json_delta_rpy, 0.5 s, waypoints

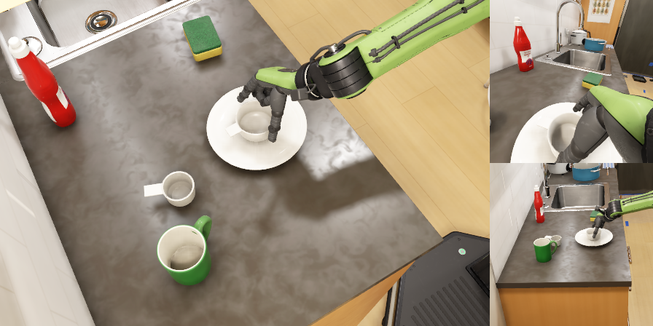R 432 -539 53, 47 3 -88, 5 -100 0, 65, tips 15 -8 124, 15 101 125, 6 44 74, -10 40 66. Camera 674 -81 843, -19 -43 -88, -87 50 -5

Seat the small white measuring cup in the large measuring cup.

{"arm": {"position": {"x": 51.1, "y": 7.9, "z": 26.5}, "rotation": {"roll": 0.2, "pitch": -3.2, "yaw": 0.7}, "grip": 0.54, "thumb": {"thumb_x": 0.1, "thumb_y": 7.7, "thumb_z": 1.3}, "index": {"index_x": 0.0, "index_y": -4.9, "index_z": 1.3}, "middle": {"middle_x": 0.0, "middle_y": 0.3, "middle_z": 0.0}, "ring": {"ring_x": 0.0, "ring_y": 0.0, "ring_z": -0.7}}}
